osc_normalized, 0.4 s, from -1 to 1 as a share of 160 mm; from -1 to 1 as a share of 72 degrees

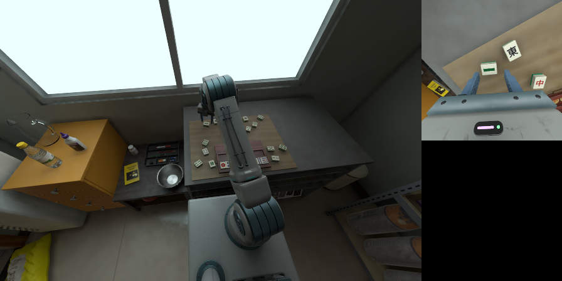R 682 92 62, -1 1 -100, -36 -93 0, 56. Base. Camera -2 142 735, 61 -7 -79, -11 -99 0

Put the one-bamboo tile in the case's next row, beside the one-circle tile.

[0.015, 0.016, -0.008, -0.003, -0.002, 0.007, -0.02, 0.000, 0.000, 0.000]
